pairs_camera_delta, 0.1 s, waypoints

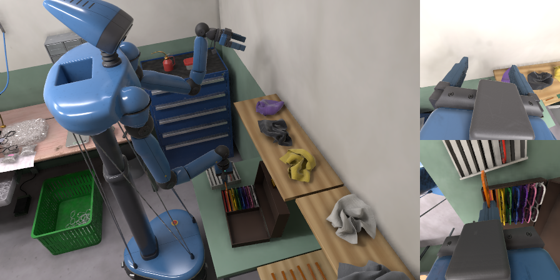R 83 230 1769, 9 75 66, 98 -17 6, 4. L 173 -505 1648, 96 27 12, -9 66 -74, 94. Base. Camera 1463, -9 -75 -66

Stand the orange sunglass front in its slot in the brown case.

R: position x=+15 y=+36 z=-27 rotation rx=-0.1 ry=+0.9 rz=+0.2 grip=+1 | L: position x=+0 y=+0 z=+0 | base forward=+0 left=+0 turn_left=+0.0
